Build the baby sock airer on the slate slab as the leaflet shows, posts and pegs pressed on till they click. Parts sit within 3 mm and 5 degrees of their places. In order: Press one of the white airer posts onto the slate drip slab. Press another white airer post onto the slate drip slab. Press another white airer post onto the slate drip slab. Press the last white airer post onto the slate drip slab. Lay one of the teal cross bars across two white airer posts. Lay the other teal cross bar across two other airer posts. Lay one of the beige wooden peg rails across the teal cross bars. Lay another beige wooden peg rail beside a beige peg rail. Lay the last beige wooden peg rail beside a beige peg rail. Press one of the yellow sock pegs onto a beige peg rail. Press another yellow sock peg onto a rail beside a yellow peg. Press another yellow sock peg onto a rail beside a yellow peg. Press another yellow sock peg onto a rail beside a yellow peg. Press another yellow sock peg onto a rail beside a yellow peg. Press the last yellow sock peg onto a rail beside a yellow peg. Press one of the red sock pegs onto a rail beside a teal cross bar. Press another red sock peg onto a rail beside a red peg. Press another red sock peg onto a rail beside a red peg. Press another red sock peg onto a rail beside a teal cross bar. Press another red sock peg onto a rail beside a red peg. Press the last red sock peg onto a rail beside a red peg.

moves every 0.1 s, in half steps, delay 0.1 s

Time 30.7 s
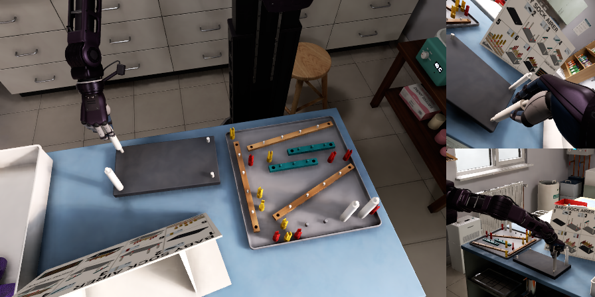C558 R416672373500600497512497401011t513526604i520548606m506550605r492536547l482535543e423592452

R505500504
R504502506497500497500
R503506503
R504508502
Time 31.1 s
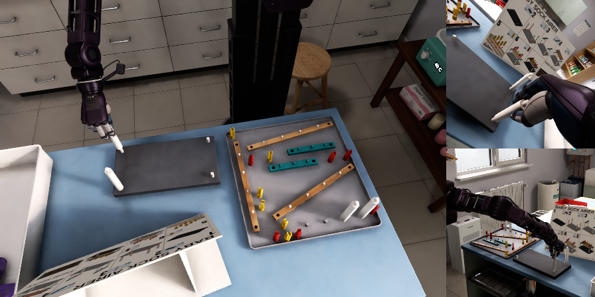C558 R417672373502600496513496401011t513526604i520548606m506550605r492536547l482535543e422593453

R504510500
R503508499
R503508499
R503508499
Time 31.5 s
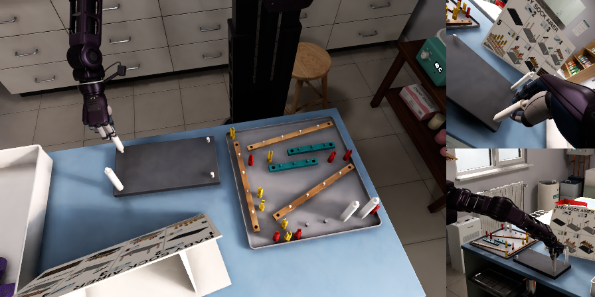C558 R417674373502600495512495401011t513526604i520548606m506550605r492536547l482535543e422594452

R504510502
hold
R503502499
hold
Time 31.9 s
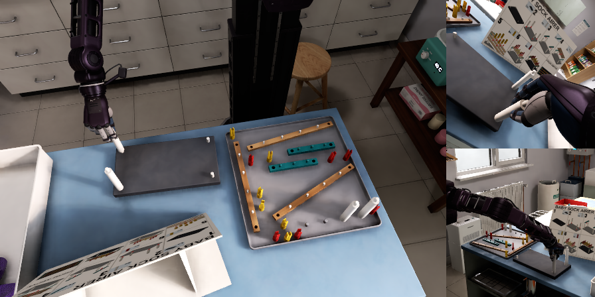C558 R417676374502600495512495401011t513526604i520548606m506550605r492536547l482535543e422595451

hold
hold
R504502500t503518494i498490496m499492497
R504504500t504521492i497488495m499491496
R504508500t504522492i497487495m499490496
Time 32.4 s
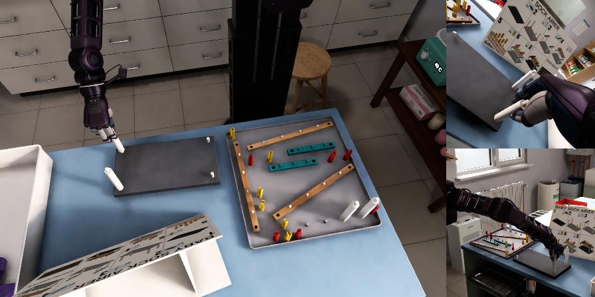C558 R417676373502600496512495401010t513526604i520547606m505549605r492536547l482535543e422595451

R503508499
R503510499
R502508501
R504510502
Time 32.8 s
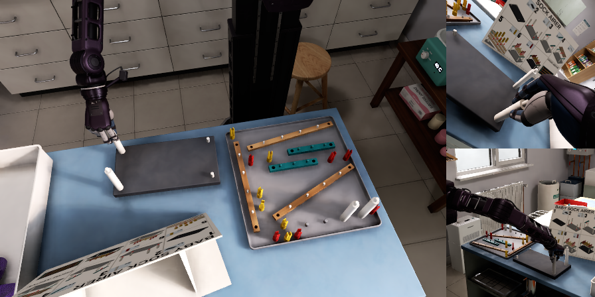C558 R417678373502600495512495401009t514526604i521547606m505549605r492536547l482535543e422596450

R504512502
R503516499
R502520501
R502520501
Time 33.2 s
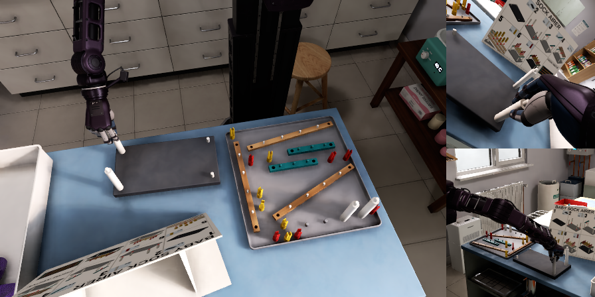C558 R417679373502600495512494401009t514526604i521547606m505549605r492536547l482535543e422597450

hold
R503500499t501521492i497488495m500490495
hold
hold
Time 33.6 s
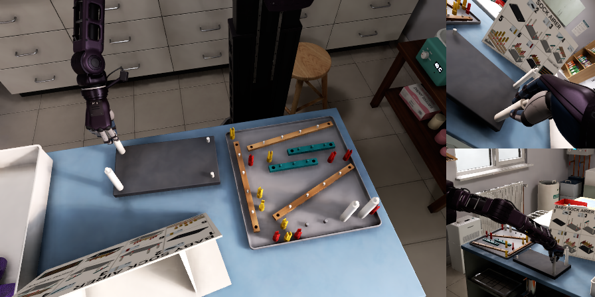C558 R417678373502600495512495401009t514526604i521547606m506549605r492536547l482535543e422597450

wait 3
R504502502t500511497i498494498m499495498
R504500502t500501500i500499500m500499500
R504498502t500498500i500502500m500502500
R504496502t500496500i500504500m501504500
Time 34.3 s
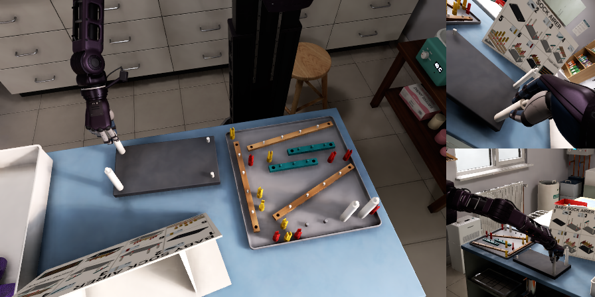C558 R417678373502600495512495401012t514525605i521549606m506550606r492536547l482535543e422596450

R504488502t500490499i501514499m500511499r500500501l500500501
R504478500t499490500i500515499m500512499r500497503l501498504
R503462499t499496500i499509499m499507500r500498505l500499503
R505450498i498502500r500499503l500498504
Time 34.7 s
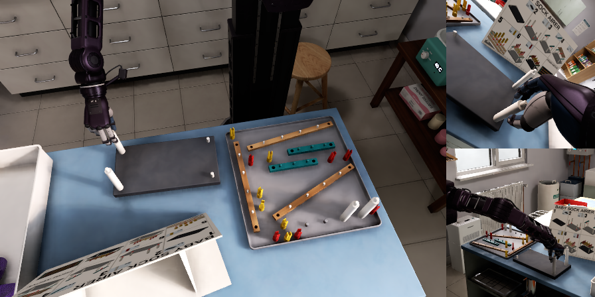C558 R417675373502600495512495401034t513516604i521563605m506562605r492534550l482534546e422594452

R507444499i499498500r500500502l500499503
R517444496m500499500r500500502
R547452485
R582458473r500500502l501500501
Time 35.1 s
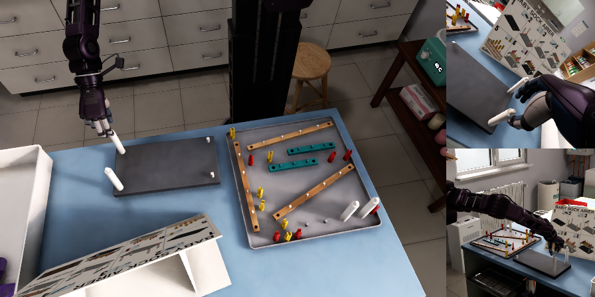C558 R420665372502600495512495401032t513517604i520561605m505561605r492534553l482533549e423589454

R609466465r500500502
R620470460502498501500
R622472459r500500501l500500501
R625472458
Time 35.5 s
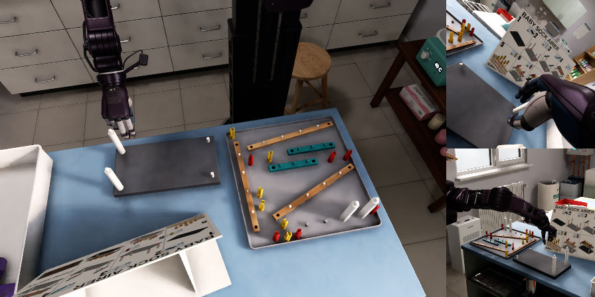C558 R441659365501600497514497401032t513517604i520561605m505561605r492534555l482533550e424586448

R622472459
R622474459498502499500
R622476459
R624476460
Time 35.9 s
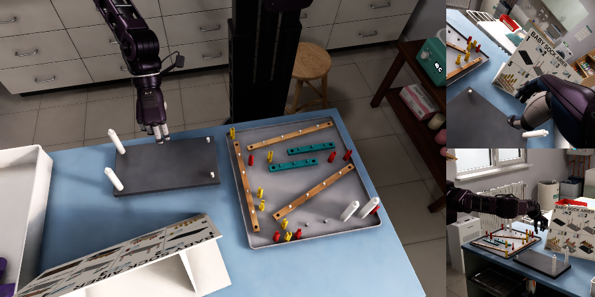C558 R464654358501600496513496401032t513517604i520561605m505561605r492534555l482533550e424599438

R622478461e534590410
R622478461e552584398
R622478459e565570395
R624480460502500501500e572544393
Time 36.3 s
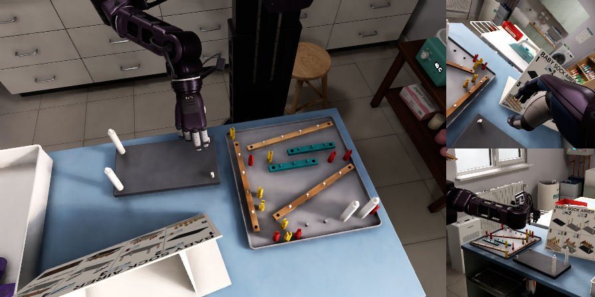C558 R487649350501600496513496401032t513517604i520561605m505561605r492534555l482533550e433615419

R624480462e576518397
R624480462e579496402
R621482463e583472408
R624482462e587460414
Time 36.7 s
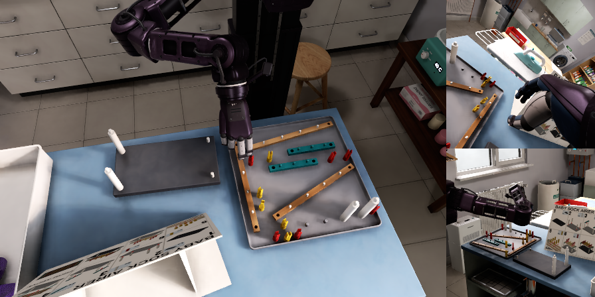C558 R510646342501600497513497401032t513517604i520561605m505561605r492534555l482533550e448616400

R624482462e592456423
R623484464e597450432
R623486464e602444440
R624488462e610438448
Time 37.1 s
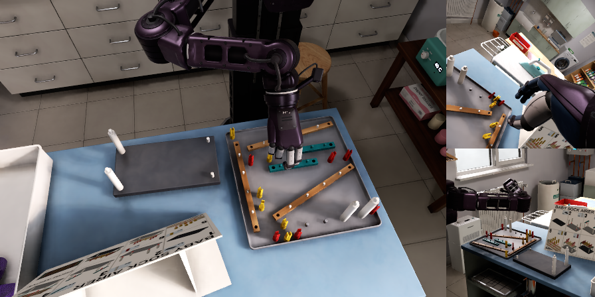C558 R533643334501600497513497401032t513517604i520561605m505561605r492534555l482533550e467606386

R624490462500500500500
R624494462
R623498464
R620506465
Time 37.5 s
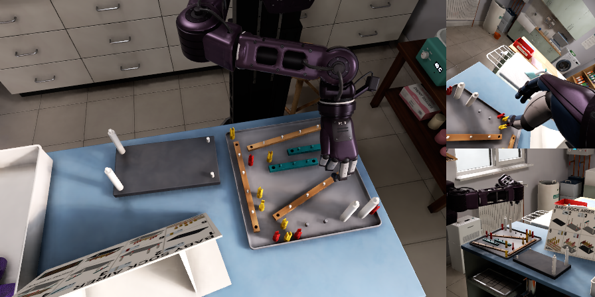C558 R557642326500600498512498401032t513517604i520561605m505561605r492534555l482533550e491601379

R597518473
R573536480
R539566490e548492504
R516594498e524512503
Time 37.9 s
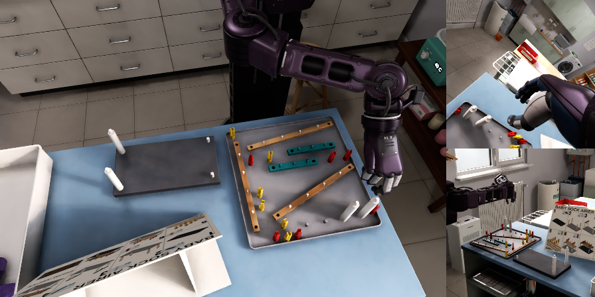C558 R572648321500600498513498401032t513517604i520561605m505561605r492534555l482533550e509603379

R500604500
R498602504
R499580502
R500562504
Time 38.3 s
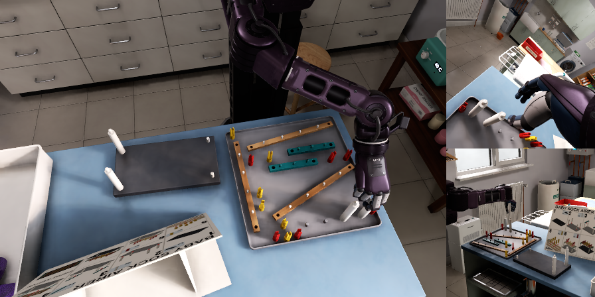C558 R572667321500600498513498401032t513517604i520561605m505561605r492534555l482533550e511610380

R500534504
hold
R501502503
hold
